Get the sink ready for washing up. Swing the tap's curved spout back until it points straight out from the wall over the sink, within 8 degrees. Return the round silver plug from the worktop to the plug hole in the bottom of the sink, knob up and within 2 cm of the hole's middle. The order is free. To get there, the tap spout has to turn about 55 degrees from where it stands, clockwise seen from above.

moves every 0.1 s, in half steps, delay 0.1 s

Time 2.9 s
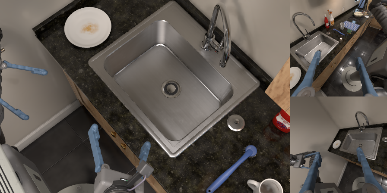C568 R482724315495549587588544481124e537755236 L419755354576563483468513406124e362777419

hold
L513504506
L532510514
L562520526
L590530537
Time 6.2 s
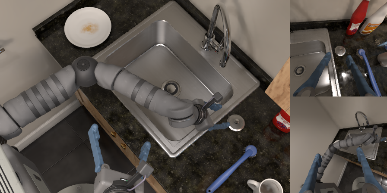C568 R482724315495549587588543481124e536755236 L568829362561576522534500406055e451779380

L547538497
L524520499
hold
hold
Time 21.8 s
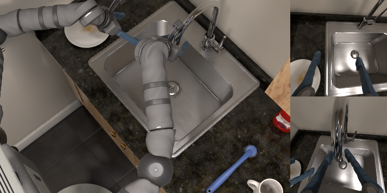C568 R525795422536573557585500447052e504764302 L480820449548584526549500413124e367775420

R473504461499498502520
R462508434
R460512412499498502527
R469516394497494501500
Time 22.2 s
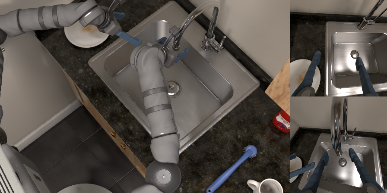C568 R520796413535574558585500447088e512763295 L480820449548584526549499413124e367775420

R484518382497488501529
R503516378497482501500
R519514379499480502513
R531510387499480502500
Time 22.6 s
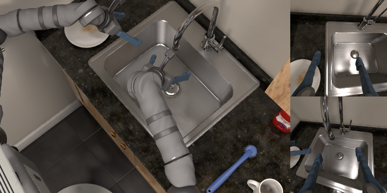C568 R519799393531574560589500454124e526765277 L480820449548584526549499413124e367775420

R533510398499482502500
R532508418499486502500
R527504441
R516502468
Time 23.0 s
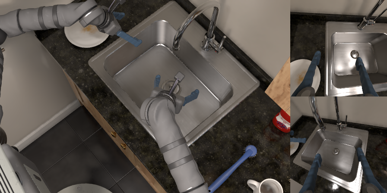C568 R524800379526574563593500462124e534768260 L481820449548584526549499413124e367775420

R507502486497498501500
hold
R500500500
hold
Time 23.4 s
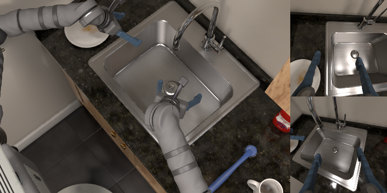C568 R525800377525574562593500463124e534768258 L480820449548584526549500413124e367775420

hold
hold
hold
hold
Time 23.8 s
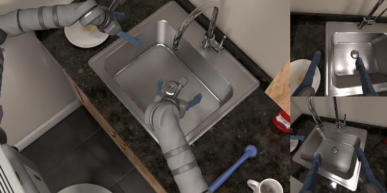C568 R525800377525574562593500463124e534768259 L480820449548584526549500413124e367775420

hold
hold
hold
hold
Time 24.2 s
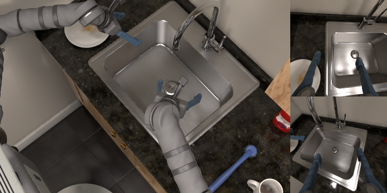C568 R525800377525574562593500463124e534768259 L480820449548584526549500413124e367775420

hold
hold
hold
hold
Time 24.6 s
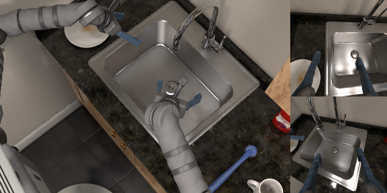C568 R525800377525574562593500463124e534768259 L480820449548584526549500413124e367775420

hold
hold
hold
hold
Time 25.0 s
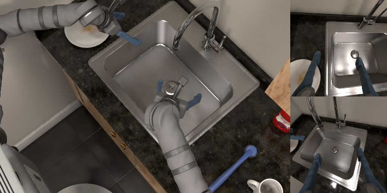C568 R525800377525574562593500463124e534768259 L480820449548584526549500413124e367775420

done
